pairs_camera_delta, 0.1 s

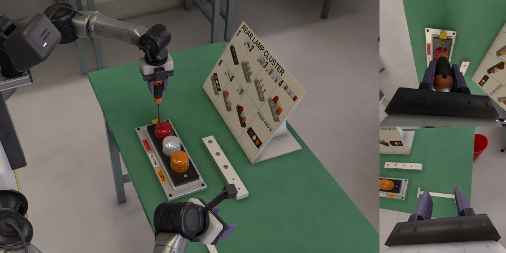R 72 222 1083, 56 19 80, 61 57 -56, 48. L -103 -129 1474, -1 71 70, 95 -21 23, 31. Base. Camera 1979, 1 -71 -70

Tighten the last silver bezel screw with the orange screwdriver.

R: position x=+0 y=+0 z=+0 | L: position x=+0 y=+0 z=+0 rotation rx=+0.0 ry=-1.5 rz=-1.5 grip=-31 | base forward=+0 left=+0 turn_left=+0.0
